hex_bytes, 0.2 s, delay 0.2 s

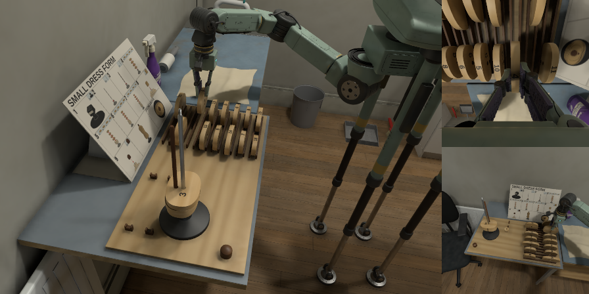R -37 628 1028, -1 100 -3, -98 0 19, 15. Base. Camera 756, 3 65 76, 100 -4 0

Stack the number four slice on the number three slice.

9927DE6B265F8287D8FFF800800800
